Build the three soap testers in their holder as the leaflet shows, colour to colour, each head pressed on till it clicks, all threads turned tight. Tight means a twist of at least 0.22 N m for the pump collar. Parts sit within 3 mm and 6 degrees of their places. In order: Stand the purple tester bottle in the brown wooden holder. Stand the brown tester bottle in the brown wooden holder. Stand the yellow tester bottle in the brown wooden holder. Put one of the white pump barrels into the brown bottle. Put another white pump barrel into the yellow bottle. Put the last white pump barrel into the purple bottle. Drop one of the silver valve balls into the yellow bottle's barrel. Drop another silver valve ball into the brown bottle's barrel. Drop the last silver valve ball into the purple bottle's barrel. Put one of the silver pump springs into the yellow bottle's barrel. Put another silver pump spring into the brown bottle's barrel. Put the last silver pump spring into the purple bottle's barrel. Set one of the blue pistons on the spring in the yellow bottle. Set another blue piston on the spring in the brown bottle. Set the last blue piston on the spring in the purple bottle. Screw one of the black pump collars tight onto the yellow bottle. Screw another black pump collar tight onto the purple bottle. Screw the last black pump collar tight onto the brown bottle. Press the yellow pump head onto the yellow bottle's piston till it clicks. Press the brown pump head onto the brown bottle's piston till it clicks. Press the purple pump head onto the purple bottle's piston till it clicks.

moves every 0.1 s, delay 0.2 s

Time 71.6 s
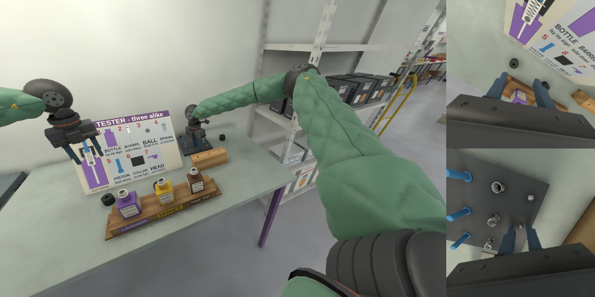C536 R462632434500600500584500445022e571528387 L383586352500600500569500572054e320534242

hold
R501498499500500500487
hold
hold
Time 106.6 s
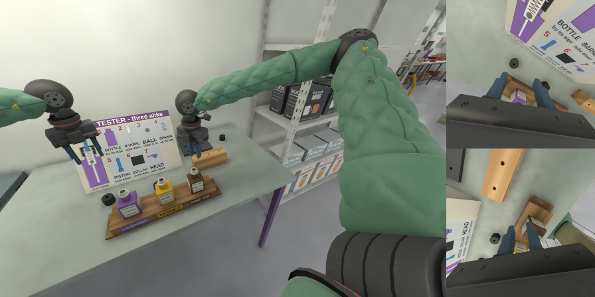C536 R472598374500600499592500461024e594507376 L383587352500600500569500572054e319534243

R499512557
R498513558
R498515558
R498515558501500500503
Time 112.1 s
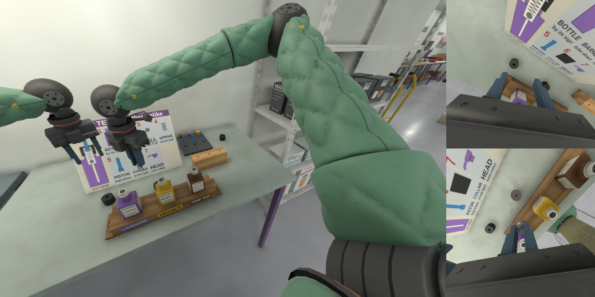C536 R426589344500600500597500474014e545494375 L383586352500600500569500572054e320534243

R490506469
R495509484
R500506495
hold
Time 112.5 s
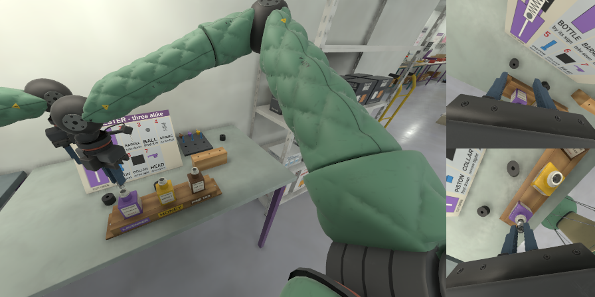C536 R420591328501600501597500476014e531491372 L384587352500600500569500572054e321534243

hold
hold
hold
hold
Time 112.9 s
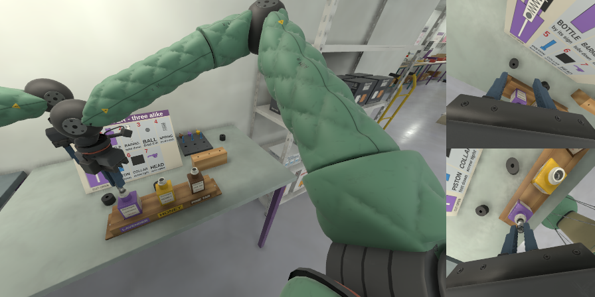C536 R420592327500600500597500476014e530492371 L384586352500600500569500572054e320533243

hold
hold
hold
hold
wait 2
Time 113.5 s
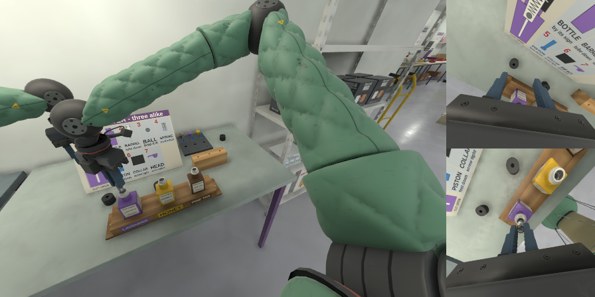C536 R420592327500600500597500476014e530492372 L384586352500600500569500572054e320533243

R502499500
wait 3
R501502500
R501506500
R501510500
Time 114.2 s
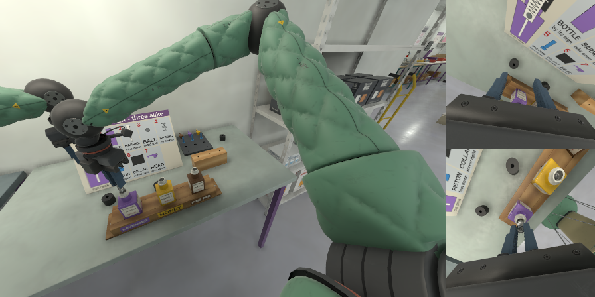C536 R420592328500600500597500476014e530492372 L384586352500600500569500572054e320533243

R501511500
R502511500
R502510499
R502506499
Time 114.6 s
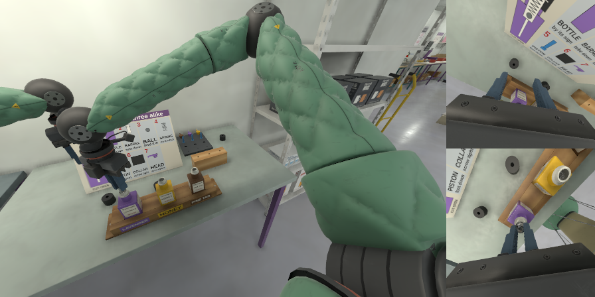C536 R420597328500600500597500476014e528494372 L384586352500600500569500572054e320533243

hold
hold
R501499499500500500510
hold
hold
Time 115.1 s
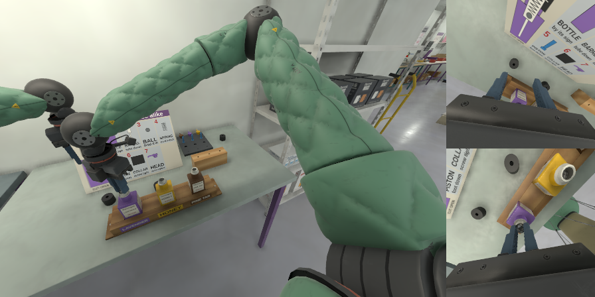C536 R420600328500600500597500476014e528496373 L384586352500600500569500572054e320533243

hold
R502497500
R506489503
R512481509
R524478521
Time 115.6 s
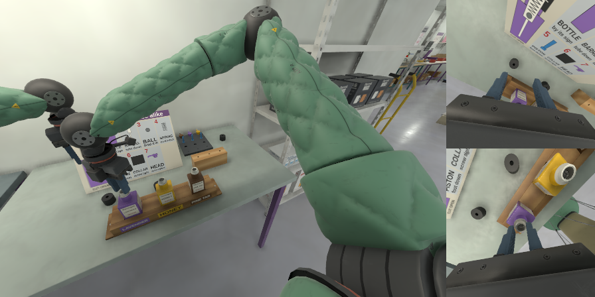C536 R420600328500600500597500476024e528496373 L384586352500600500569500572054e320533243

R536479533e547501508
R543482543e555504508
R543484548e555508507
R538486548e549511506
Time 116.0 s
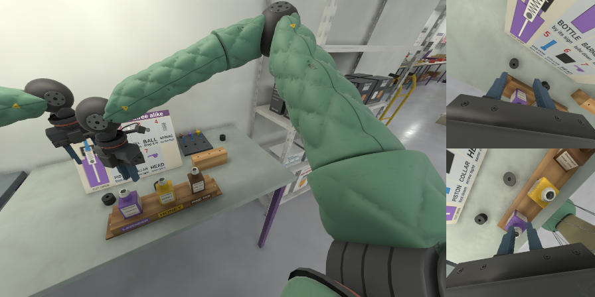C536 R429592337500600500597500476024e542493375 L384586352500600500569500572054e321533243

R534486550e545513505
R532488554e540514504
R528490556e532514503
R523491559e524515504
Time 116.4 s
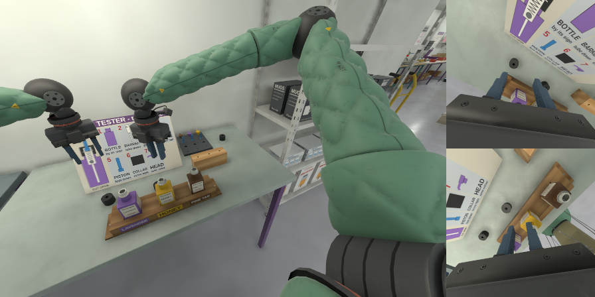C536 R445586358500600500597500476024e565496376 L383586352500600500569500572054e320534243

R518493561e516516505
R512496562e506517507
R507498563e497516508
R500501563e487515509
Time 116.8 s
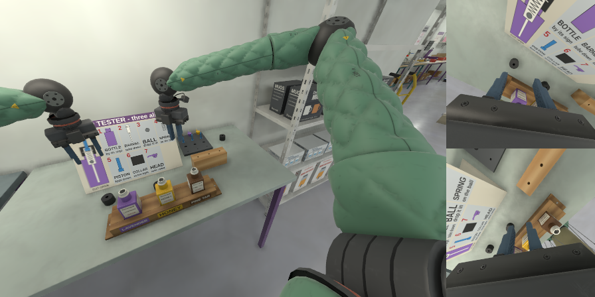C536 R454583379500600500597500476024e578501377 L383586352500600500569500572054e320534243

R494504562e478516511
R489508561e469518512
R485511559e463520513
R480516558e456525514
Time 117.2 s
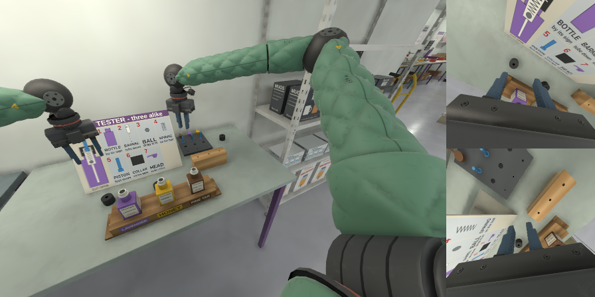C536 R455583406500600499597500476024e576506379 L383586352500600500569500572054e319534242

R477521555e451526513
R475529550
R474535545
R478542535
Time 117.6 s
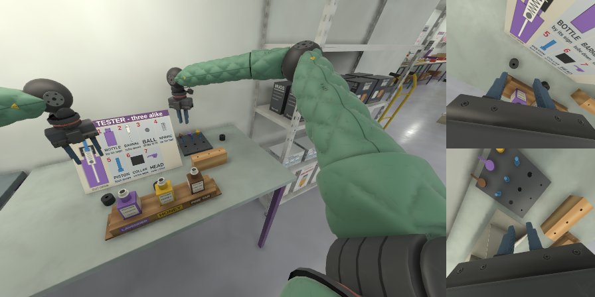C536 R448590434501600499597499476024e563514383 L383586352500600500569500572054e320534242

R483545525
R489540514
R494530506
R498521501
